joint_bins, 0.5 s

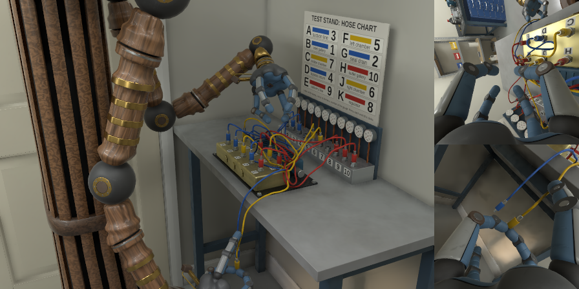R joints 12 -24 27 52 112 -91 -58, 259 -224 648, 81 58 3, 58 -81 0, 0, tips 0 -9 161, 116 0 177, 0 9 161, -116 0 177. L joints -12 8 3 118 64 -114 -17, 472 -61 1048, -22 -80 -56, -57 57 -59, 52, tips 0 36 179, 36 0 179, 0 -36 179, -36 0 179. Torso joints 458. Camera -202 -1204 1485, 35 86 -38, 92 -39 -3

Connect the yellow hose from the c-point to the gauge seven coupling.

123 129 129 124 131 129 125 0 128 128 128 128 128 128 128 128 128 128 128 128 130 127 126 127 128 129 127 68 128 128 128 128 128 128 128 128 128 128 128 128 137
